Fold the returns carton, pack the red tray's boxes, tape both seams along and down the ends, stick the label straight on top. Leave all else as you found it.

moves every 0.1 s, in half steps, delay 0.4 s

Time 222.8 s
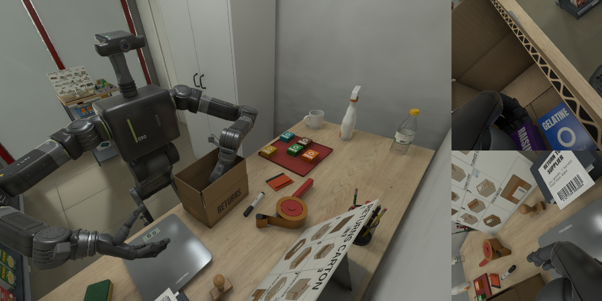C534 R434618340569496572548577458096t515488623i521604625m504607625r488607621l472603603e318592351 L478655404514598515569479570047t515485624i521424625m504423626r487423621l472427609e511615485

hold
hold
hold
hold
hold
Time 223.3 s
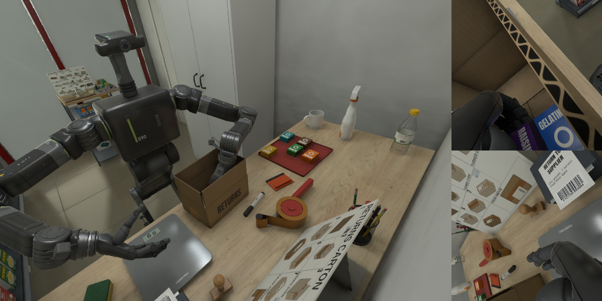C534 R434619340569496572548577458096t515488623i521604625m504607625r488607621l472603603e318592351 L478656404514598515569479570047t515485624i521424625m504423626r487423621l472427609e510616485

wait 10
Lt499488498i499506499m501504499r501502500
Lt500497500i500501500m500501500r500501500
Lt500501500i500499500m500499500r500499500l500499500
Lt500501500i500498500m500498500r500498500l500498500
Lt500501500i500498500m500498500r500497500l500497500
Lt500502500i500498500m500497500r500497500l500497500
Lt500506500i500494500m500493500r500493500l500491500
Lt500510500i500489500m500489500r500489500l501485500
Lt500514500i500485500m500485500r500485500l501483498
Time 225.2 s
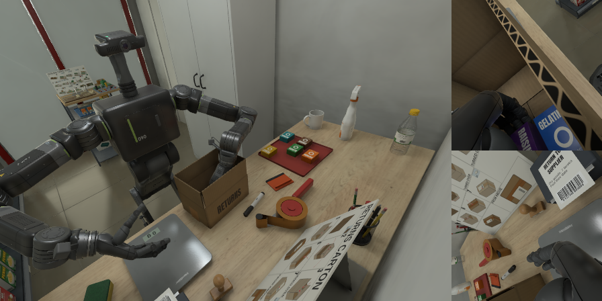C534 R434619340569496572548577458096t515488623i521604625m504607625r488607621l472603603e318592351 L478656404514598515569479570051t515487624i521422625m504421626r488422621l472426609e510616485

Ll501489497
Lt500506500i500494500l500493497
Li500498500r500498500
L500494502
L500480502l499497499
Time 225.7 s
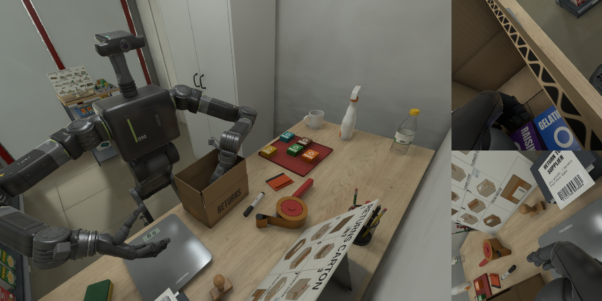C534 R434619340569496572548577458096t515488623i521604625m504607625r488607621l472603603e318592351 L478656404514598515569479570077t515500625i521407626m504407626r488407622l473408608e510616485

L500458502e507476495
L500428502
L499402506
L490386514
L481380521
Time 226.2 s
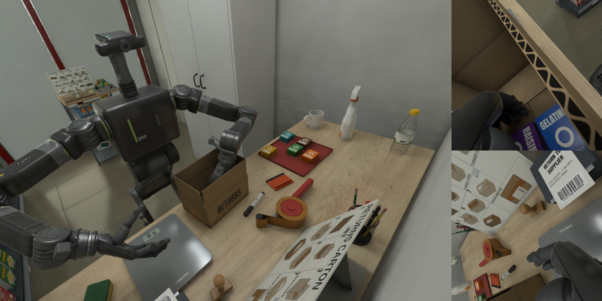C534 R434618340569496572548577458096t515488623i521604625m504607625r488607621l472603603e318592351 L478653404514598515569479570085t515503625i521404625m504404626r488403622l473404606e511614485

L477378525
L481376523
L488378514
L506390515500502502500
L539418537497506506500
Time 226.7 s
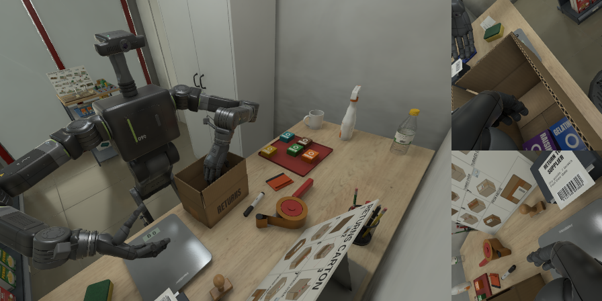C534 R434618340569496572548577458096t515488623i521604625m504607625r488607621l472603603e318592351 L475627407515598514569479570085t515503625i521404625m504404626r488403622l472403606e514602482

L570454565495508511500e517488576
L588480585494508515500
L591492590496508513500
L587506591495506511500
L581518588497504508500
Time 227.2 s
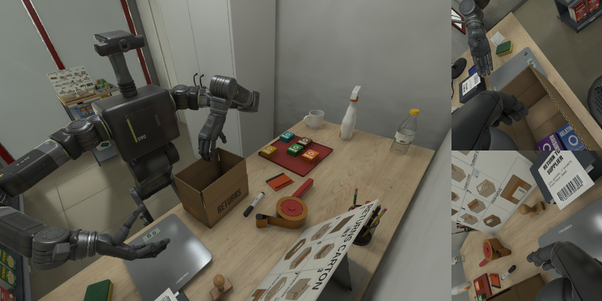C534 R434619340569496572548577458096t515488623i521604625m504607625r488607621l472603603e318592351 L480605413512599512571483568085t515503625i521404625m504404626r488403622l472403606e516593484

L577532586499502508500
L574540583501502506500
L574550583
L570556581501500504500
L565562578
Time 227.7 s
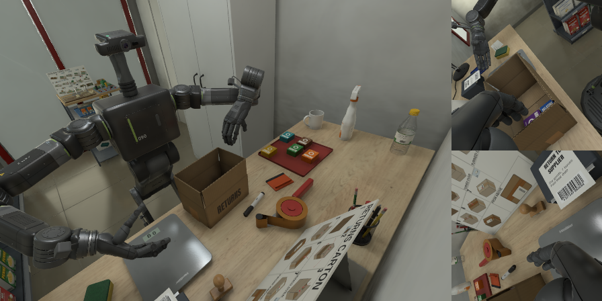C534 R434618340569496572548577458096t515488623i521604625m504607625r488607621l472603603e318592351 L500607434503600508575492565085t515503625i521404625m504404626r488403622l472403606e516596509

L563566576501498504500
L563568574503498504500e477488564
L563570572501498504500e481488549
L562572570501498504500
L562574570499500506500
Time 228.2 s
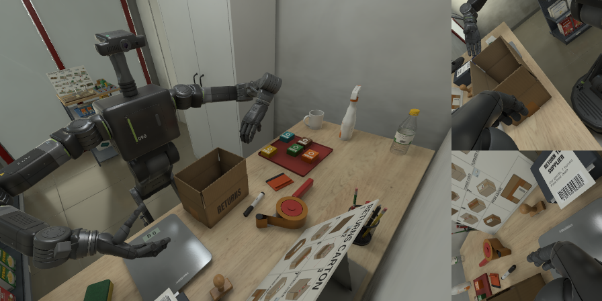C534 R434618340569496572548577458096t515488623i521604625m504607625r488607621l472603603e318592351 L516621453500600508576495565085t515503625i521404625m504404626r488403622l472403606e511598529

L564574568499500506500
L557566561499500506500
L535542537
hold
L500498500
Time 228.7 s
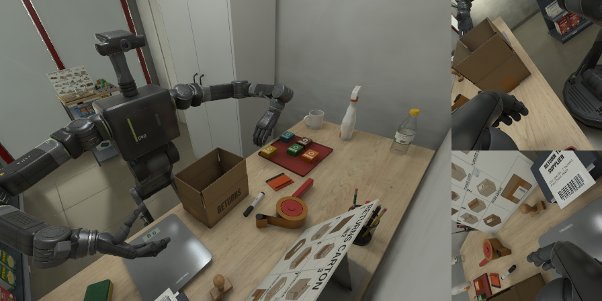C534 R434618341569496572548577458096t515488623i521604625m504607625r488607621l472603603e318592351 L531639470494600508575499566085t515503625i521404625m504404626r488403622l472403606e507597538

hold
hold
L498498500
hold
L500500500
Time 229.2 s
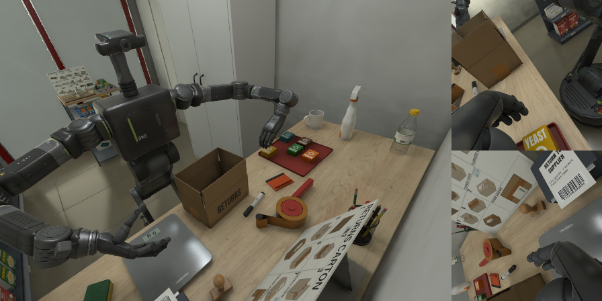C534 R434618340569496572548577458096t515488623i521604625m504607625r488607621l472603603e318592351 L536644474493599508575500566085t515503625i521404625m504404626r488403622l472403606e507598538

hold
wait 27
L500524500
L500550500500498500500
L498564500
L500554500
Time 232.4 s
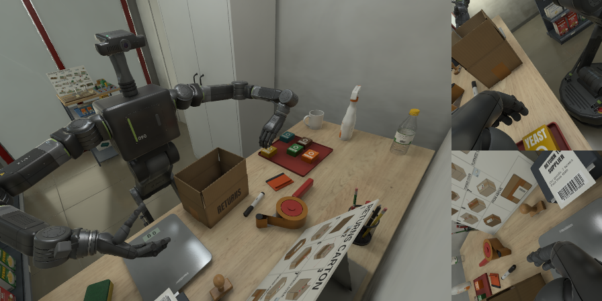C534 R434618341569496572548577458096t515488623i521604625m504607625r488607621l472603603e318592351 L536645474493599508575500566085t515503625i521404625m504404626r488403622l472403606e507598538

L500540500
L498526500
L498512500
hold
hold
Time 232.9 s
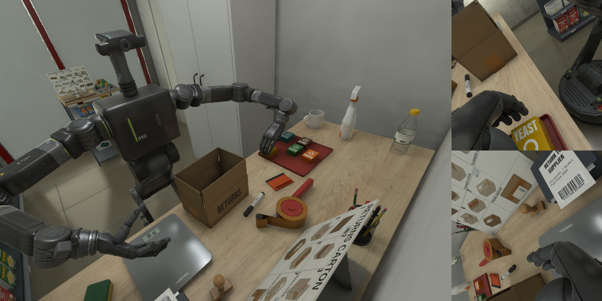C534 R434618341569496572548577458096t515488623i521604625m504607625r488607621l472603603e318592351 L536657474493599508575500567085t515503625i521404625m504404626r488403622l472403606e507601537

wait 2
Lt500499500i500502500m500501500r500502500l500502501
Lt500496500i500505500m500504500r500505500l500504502
hold
Lt500496500i500505500m500504500r500505500l500504502
Lt500497500i500505500m500505500r500505500l500504501
Lt500497500i500505500r500505500l500505501
Lt500497500i500505500m500505500r500505500l500504500
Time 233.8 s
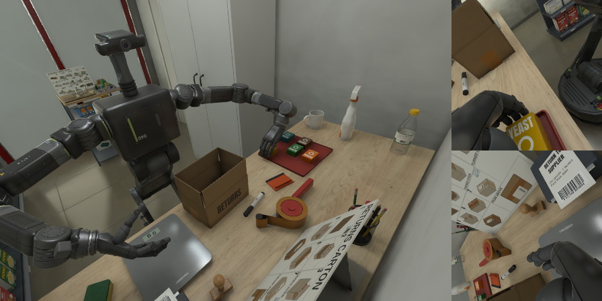C534 R434618341569496572548577458096t515488623i521604625m504607625r488607621l472603603e318592351 L536658474493599508574500567079t515501625i521407625m504406626r488407622l472406607e507602537

Lt500497500i500505500m500505500r500505500l500501499
Lt500501500i501500500m500505500r500505500l499499499
Li500499500m500505500r500499500l499498498
Lt500497500i500501500m500500499r500500499l499500498
Lt500489500i500506500m500501499r500501500l500502498
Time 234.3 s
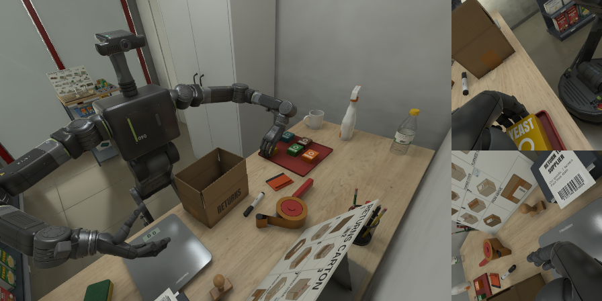C534 R434618341569496572548577458096t515488623i521604625m504607625r488607621l472603603e318592351 L536658474493599508574500567069t515497625i521414625m504413626r488414622l473416611e507602537

Lt500482500i500509500m500503499
Lt500482500i500509500m500505500r500503500
L498496500t500482499i500510499m500506499l500501500
L498480500
L498460500
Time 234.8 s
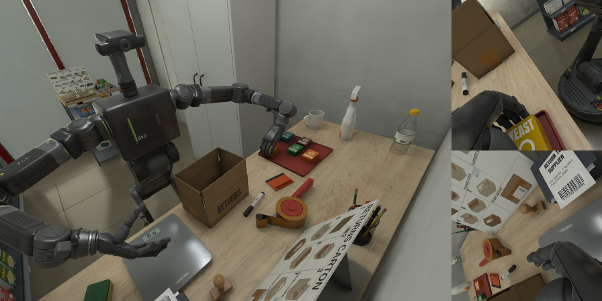C534 R434618341569496572548577458096t515488623i521604625m504607625r488607621l472603603e318592351 L536658474493599508574500567066t516496625i521415625m504415625r488415621l473418609e507602537

L500434500r500503500
L495418497498500500500
L474416485486500504500
L445424469473498510500
L425432458466498515500
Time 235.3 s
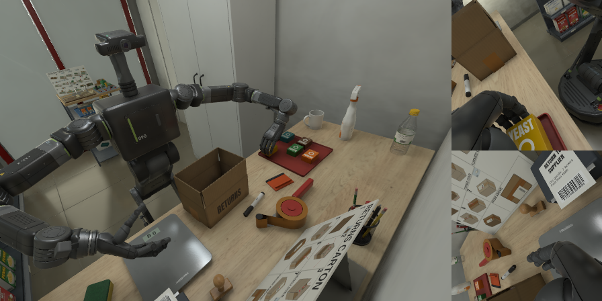C534 R434618341569496572548577458096t515488623i521604625m504607625r488607621l472603603e318592351 L536652474493599508574500567065t516495624i521416625m504416625r487415621l473419609e507600537

L423432452464498517500
L424432446464500519500
L427432441464500519500
L428434435467502521500
L432434435471502520500
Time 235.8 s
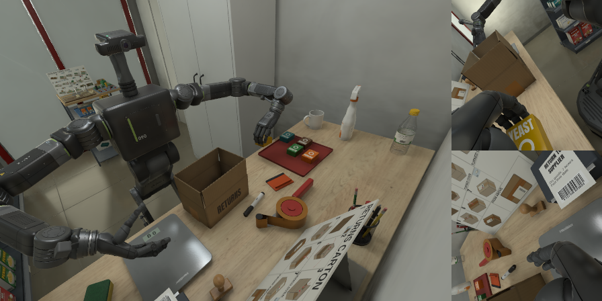C534 R434618341569496572548577458096t515488623i521604625m504607625r488607621l472603603e318592351 L524634467486598488573519565065t516495624i521416625m504416625r487416621l473419609e504593544

L434438430473502522500e510508484
L435438426474502520500
L437440422478504519500
L436442420482504519500
L438448418488504518500
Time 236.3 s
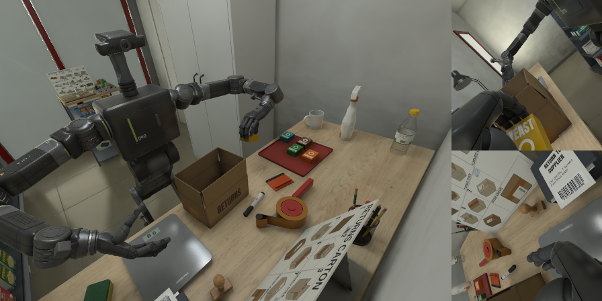C534 R434618341569496572548577458096t515488623i521604625m504607625r488607621l472603603e318592351 L507619451470589465569545557065t516495624i521416625m504416625r487416621l473419609e503592545

L440452414492504515500
L437456410497504510500e531532415
L437460408503504506500e529520407
L432470406512502500500e530504395
L430478405520500495500
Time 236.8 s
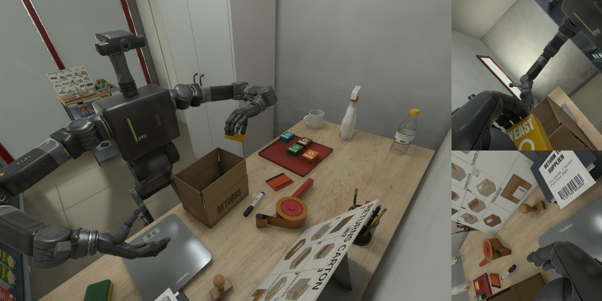C534 R434618341569496572548577458096t515488623i521604625m504607625r488607621l472603603e318592351 L492606431457578456563562548065t516495624i521416625m504416625r487416621l473419609e509601533

L429490413527498488500
L435498422532498481500t499482499i499509500m501505500
L441510438533496477500
L446516449533496475500
L452520460531494474500e499448423
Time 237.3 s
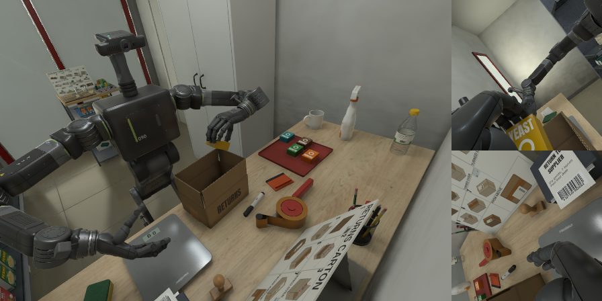C534 R434619340569496572548577458096t515488623i521604625m504607625r488607621l472603603e318592351 L476599409456583466564556553065t516495624i521416625m504416625r487416621l473419609e515602508

L455520466530494472500
L458522474530494472500
L460528477529494474500
L474556485520496481500
L487588496
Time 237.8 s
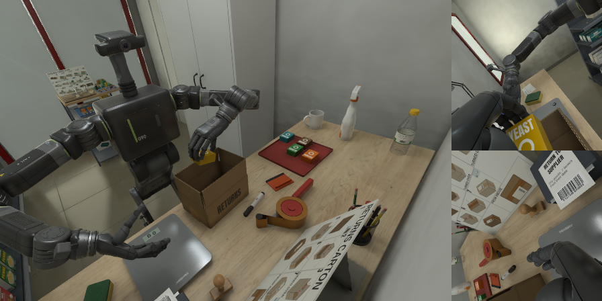C534 R434619340569496572548577458096t515488623i521604625m504607625r488607621l472603603e318592351 L464604397475596489570526566065t515495624i521416625m504415625r487416621l473419609e516591486

L493614511e502550518
L490618517
L483620523
L477620523
L484618516
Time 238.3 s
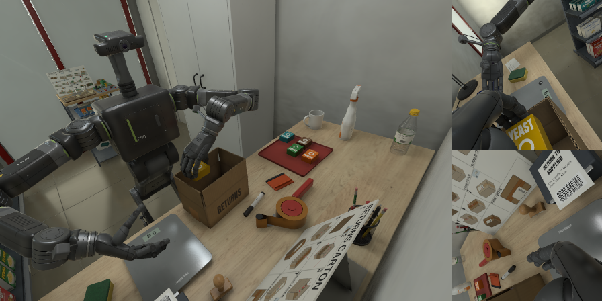C534 R434619340569496572548577458096t515488623i521604625m504607625r488607621l472603603e318592351 L458620395488599503571506571065t515495624i521416625m504415625r487415621l473419609e514591477

L493614509e492552513
L501590504
L501556504
L500524502
hold
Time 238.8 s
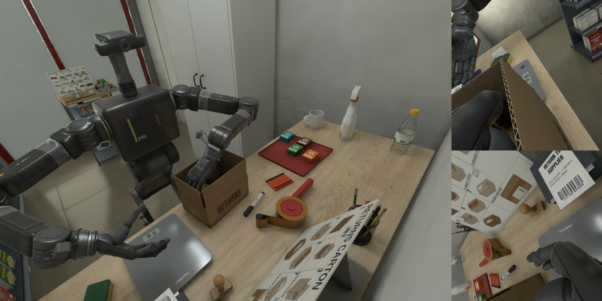C534 R434618340569496572548577458096t515488623i521604625m504607625r488607621l472603603e318592351 L455649398488599503571507571065t515495624i521416625m504415625r487415621l473419609e513605482

hold
hold
hold
hold
L501496504
